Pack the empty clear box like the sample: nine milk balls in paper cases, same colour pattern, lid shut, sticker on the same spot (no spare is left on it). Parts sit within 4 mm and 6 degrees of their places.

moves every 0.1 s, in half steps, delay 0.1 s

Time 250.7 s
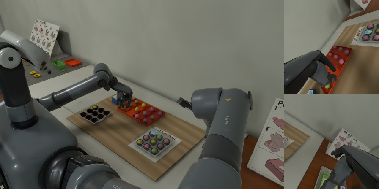C529 R558626398500600500580500559096t517487622i529606623m506607625r482607621e512581298 L477667521500600500405500468000t517466624i524446625m506456575r487460566e375652485

L504500499t500501499i501495500
L510504496t500508500i501488500
L521508493t500513500i502484500
L538512487
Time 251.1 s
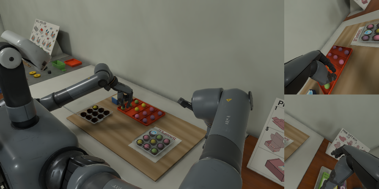C529 R559626398500600500580500559096t517487622i529606623m506607625r482607621e512581298 L479667521500600500405500468003t517468624i525441625m506456575r487460567e377652486

L547514485
L544514485
L534512489500498500500
L520506494
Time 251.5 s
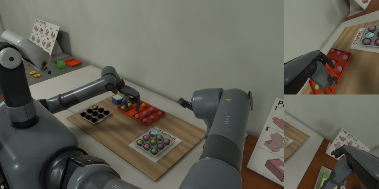C529 R559626398500600500580500559096t517487622i529606623m506607625r482607621e512581298 L489670518500600500405500468015t517475624i525432625m506456575r487460567e385653486

L508502497
hold
hold
L500500500
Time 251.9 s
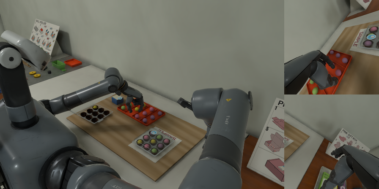C529 R559626398500600500580500559096t517487622i529606623m506607625r482607621e512581298 L490671517500600500406500467015t517476624i525432625m506456575r487460567e386654486

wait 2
L507510499
L514522497
L513526496
L506524497
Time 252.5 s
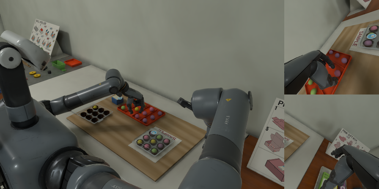C529 R559626398500600500580500559096t517487622i529606623m506607625r482607621e512581298 L492674517500600500406500467015t517476624i525432625m506456575r487460567e387655485

L501520499
L500514500
hold
hold
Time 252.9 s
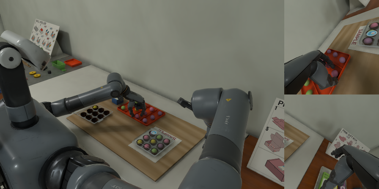C529 R559626397500600500580500559096t517487622i529606623m506607625r482607621e512581298 L492677517500600500406500467015t517476624i525432625m506456575r487460567e387656485

hold
hold
hold
Lt500497500i500503500
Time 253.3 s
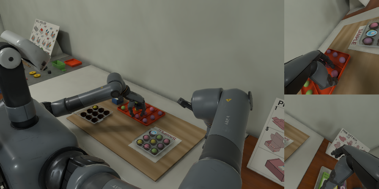C529 R559626397500600500580500559096t517487622i529606623m506607625r482607621e512581298 L492677517500600500406500467016t517476624i525432625m506456575r487460567e387656485

Lt500494500i499505500
Li499505500
Lt500494500i499506500
Lt500493500i499506500
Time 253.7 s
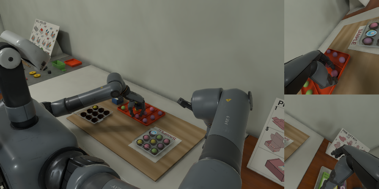C529 R559626397500600500580500559096t517487622i529606623m506607625r482607621e512581298 L492677516500600500406500467011t516474624i525436625m506456575r487460567e387656485

Lt500493500i499506500
Lt501492499
Lt501493498i500503499
L500506503t501493498i500504498m500500498r500500499
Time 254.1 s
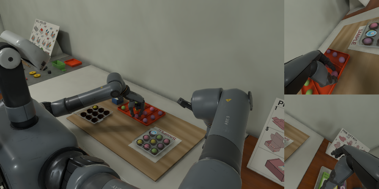C529 R559626397500600500580500559096t517487622i529606623m506607625r482607621e512581298 L492677516500600500406500467008t516472625i525441626m506456575r487460567e387656485

L497496503m500500497r500500498
L493480504r500500497
L480460508m500500498
L463448511i500501500
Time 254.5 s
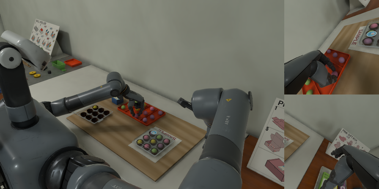C529 R559627398500600500580500559096t517487622i529606623m506607625r482607621e512581298 L491674517500600500406500467001t517467623i524444624m506456572r487460564e386654486

L441458517
L436478518t500498501i500501501m500500503r500500503
L463494511t500497501i500503501
L490500504499502501500t500496500m500500503
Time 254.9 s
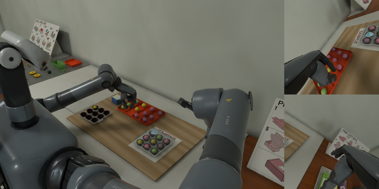C529 R559626398500600500580500559096t517487622i529606623m506607625r482607621e512581298 L479667520500600500406500467000t517465624i524444625m506456573r487460565e377652486

Lt500494500i500505500
L503500500500500500500t500494500
Lt500499499
Lt500497499i499505499m500500499r500500499
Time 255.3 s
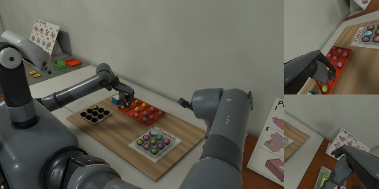C529 R559626398500600500580500559096t517487622i529606623m506607625r482607621e512581298 L479667521500600500405500468000t517460624i524448625m506456575r487460567e377652486

Li500503499
Lt501496499i500504499m500500498r500500498
L501500501500498500500t501496499i500503499m500500498
L506498503500490500500t500502500i500498500m500500499
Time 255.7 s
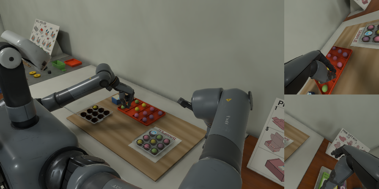C529 R559626398500600500580500559096t517487622i529606623m506607625r482607621e512581298 L480667521500600500406500467000t517460624i524449625m506456573r487460565e377652486

L511498503500480500500t500510500i501486502m500500501r500500501
L520500506500472500500t501514500i502483501m500500502r500500502
L527500507500468500500i502481501m500500502
L532498510501464501500i501487499
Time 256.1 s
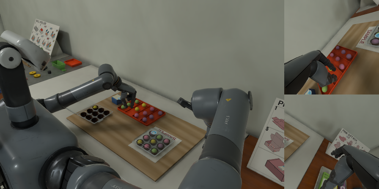C529 R559626398500600500580500559096t517487622i529606623m506607625r482607621e512581298 L484667522500600499414500450010t517472624i525436627m506456574r487460566e382653486

L534498511501464501500t500503500i501496499
L537498512501464499500i500500499
L535498510501464499500i500502499
L535498510501466501500
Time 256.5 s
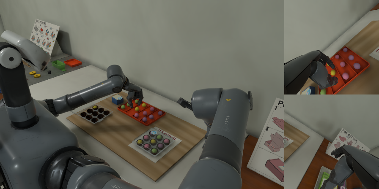C529 R559626398500600500580500559096t517487622i529606623m506607625r482607621e512581298 L491666524500600500431500428015t517475624i525432625m506456575r487460566e393653487

L537498512501466501500
L537500512501464499500
L535500510501464499500
L535502510501464501500
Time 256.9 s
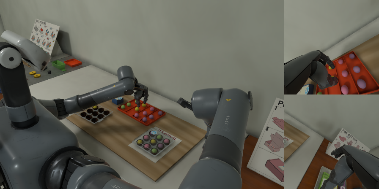C529 R559626398500600500580500559096t517487622i529606623m506607625r482607621e512581298 L499666527500600500453500412015t517475624i525432625m506456575r487460566e405652486

L535504513501464501500
L535506513500466500500
L534510511501466499500
L532514510503464500500
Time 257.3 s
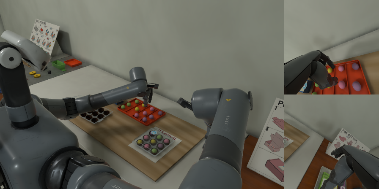C529 R559626398500600500580500559096t517487622i529606623m506607625r482607621e512581298 L507667530500600500478500402015t517475624i525432625m506456575r487460566e418649484

L531514509501464501500
L524512507500468500500
L516510504501474499500
L507506501501482499500
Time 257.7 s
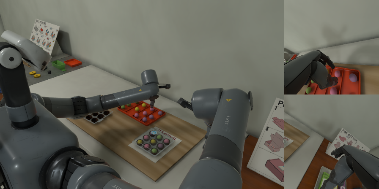C529 R559627398500600500580500559096t517487622i529606623m506607625r482607621e512581298 L513671531500600500504500400015t517475624i525432625m506456575r487460566e429646480

L501502501500490500500
hold
hold
L500500500
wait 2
L499500499
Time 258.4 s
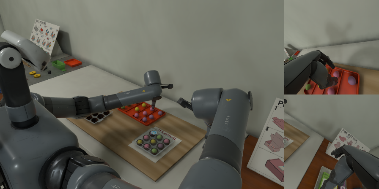C529 R559626398500600500580500559096t517487622i529606623m506607625r482607621e512581298 L513671531500600500507500400015t517475624i525432625m506456575r487460566e430645479

L496500496
L490500493500508500500
L486498491500518500500
L484500490500526500500e459514515
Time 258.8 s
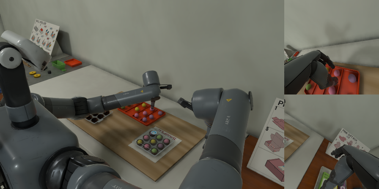C529 R559626398500600500580500559096t517487622i529606623m506607625r482607621e512581298 L511671530500600500501500400015t517475624i525432625m506456575r487460566e427647480

L483500489500530500500
L485500487500534500500
L485500487500534500500
L483500489500534500500
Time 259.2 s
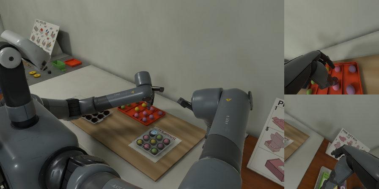C529 R559626398500600500580500559096t517487622i529606623m506607625r482607621e512581298 L508671527500600501476501403015t517475624i525432625m506456575r487460566e417651483

L483500489499534499500
L483500489499534499500
L483500489500532500500
L487500490499530501500
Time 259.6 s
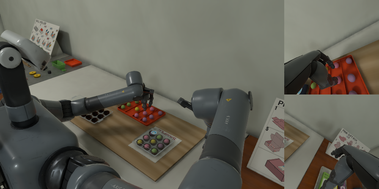C529 R559626398500600500580500559096t517487622i529606623m506607625r482607621e512581298 L504671525500600501452501412015t517475624i525432625m506456575r487460566e408653484

L492500494499526501500
L496500496500518500500
L497500497499510499500
L499500499
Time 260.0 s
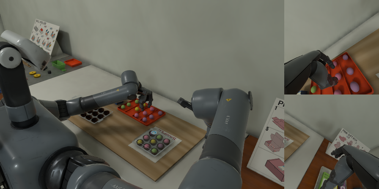C529 R559626398500600500580500559096t517487622i529606623m506607625r482607621e512581298 L503671524500600500440500420015t517475624i525432625m506456575r487460566e404653485

hold
L500498500500500500500
hold
L500500500
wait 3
L497518500
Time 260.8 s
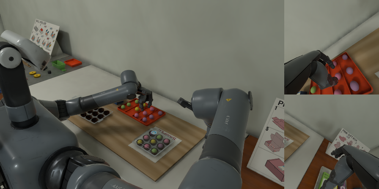C529 R559626398500600500580500559096t517487622i529606623m506607625r482607621e512581298 L503671524500600500439500420015t517475624i525432625m506456575r487460566e404653485

L496536499
L496534499
L499524499
hold
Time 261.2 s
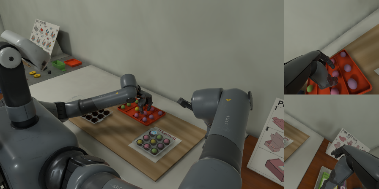C529 R559626398500600500580500559096t517487622i529606623m506607625r482607621e512581298 L502677524500600500440500420015t517475624i525432625m506456575r487460566e402656484

hold
hold
Lt500495500i500505500
hold
Lt500495500i500505500
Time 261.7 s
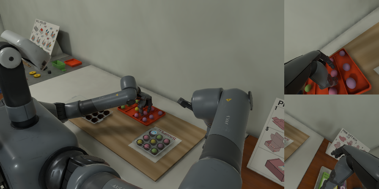C529 R559626398500600500580500559096t517487622i529606623m506607625r482607621e512581298 L502678524500600500440500420012t517473624i525434625m506456575r487460566e402656484

Lt500495500i500506500
Lt500499499i500502499
Lt500498499i500503499m500500498r500500499
L497492500r500500498
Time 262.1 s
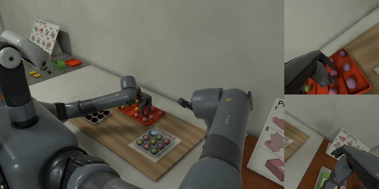C529 R559626398500600500580500559096t517487622i529606623m506607625r482607621e512581298 L502677524500600500440500420008t517471624i525437625m506456575r487460566e402656484

L493476501t501495499i500504499m500500497r500500497
L483458503500504500500e486484514
L466446505500512500500
L441450508500518500500
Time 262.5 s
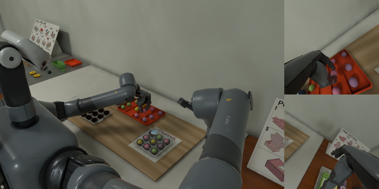C529 R559627398500600500580500559096t517487622i529606623m506607625r482607621e512581298 L499671524500600500438501422007t517470623i525437625m506456572r487460564e399653486

L414470512500524500500
L398488514499528501500
L394496515499528501500
L394498515497528500500
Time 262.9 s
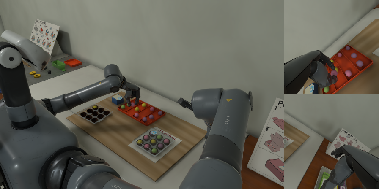C529 R559626398500600500580500559096t517487622i529606623m506607625r482607621e512581298 L480665526500600501424500435007t517470623i525437625m506456572r487460563e378652486

L394500515497528500500
L394502515500528500500
L394506515500530500500
L408512512499528501500
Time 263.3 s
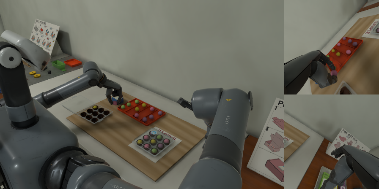C529 R559626398500600500580500559096t517487622i529606623m506607625r482607621e512581298 L457666530501600501412501453007t517470623i525437625m506456572r487460563e358650479

L431516510499524501500
L456516507499518501500
L477512503499512501500
L490506501
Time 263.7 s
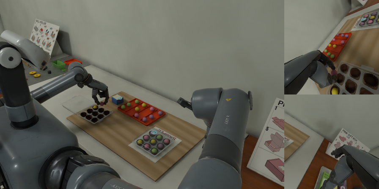C529 R559626398500600500580500559096t517487622i529606623m506607625r482607621e512581298 L444669532500600500405500468007t517470623i525437625m506456572r487460563e351649475

hold
L500500500
hold
hold
hold
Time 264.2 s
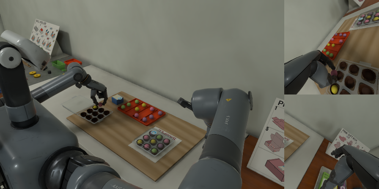C529 R559626398500600500580500559096t517487622i529606623m506607625r482607621e512581298 L443669532500600500405500469007t517470623i525437625m506456572r487460563e351649475

L500516497500502500500
L500532494
L499532496
L499520499
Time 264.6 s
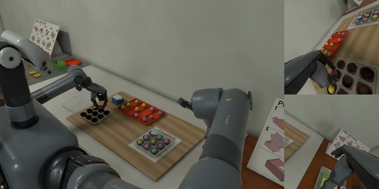C529 R559626398500600500580500559096t517487622i529606623m506607625r482607621e512581298 L443675531500600500405500470007t517470623i525437625m506456572r487460563e351651474

L500510500
hold
hold
hold
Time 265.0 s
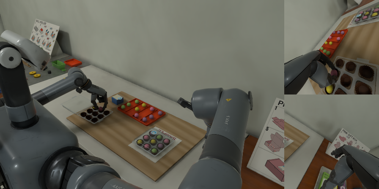C529 R559626398500600500580500559096t517487622i529606623m506607625r482607621e512581298 L443675531500600500405500470007t517470623i525437625m506456572r487460563e351651473

hold
hold
hold
hold
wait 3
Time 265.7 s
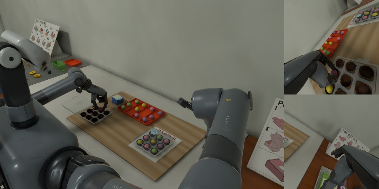C529 R559626398500600500580500559096t517487622i529606623m506607625r482607621e512581298 L443675531500600500405500470007t517470623i525437625m506456572r487460563e351651473

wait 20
Lt501498500
Lt500499500i500501500
Lt500501500i500499500
Lt500501500i500498500
Lt500502500i500498500
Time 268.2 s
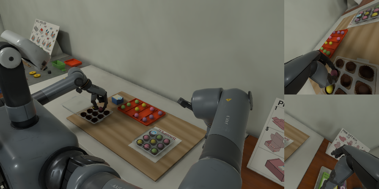C529 R559626398500600500580500559096t517487622i529606623m506607625r482607621e512581298 L443675531500600500405500470009t517472624i525436625m506456572r487460563e351651473

Lt500503500i500497500
Lt500504500i500495500m500500501r500500501
Lm500500502r500500502
Lt500502500m500500503r500500503
